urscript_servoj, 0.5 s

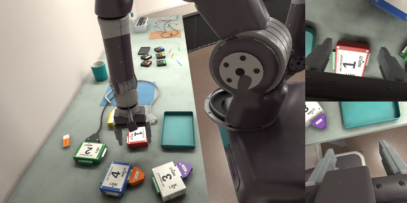R joints -53 33 26 122 -34 -36 -1, 226 159 138, 2 58 -81, 100 -3 0, 86. L joints 60 33 44 98 -24 7 -30, 199 457 51, -6 0 -100, -11 99 0, 88. Torso joints 783. Camera -245 310 555, 79 12 -61, 8 -99 -10
servoj([-0.9301, 0.5767, 0.4518, 2.1332, -0.5941, -0.6369, -0.0196]) # right
rq_move(22) # right
servoj([1.0539, 0.5773, 0.7639, 1.7160, -0.4176, 0.1246, -0.5260]) # left
rq_move(16) # left
set_torso([0.783])

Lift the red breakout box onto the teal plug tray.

servoj([-0.9298, 0.5771, 0.4518, 2.1330, -0.5949, -0.6378, -0.0193]) # right
servoj([1.0276, 0.6005, 0.7258, 1.7371, -0.3518, 0.1201, -0.5376]) # left
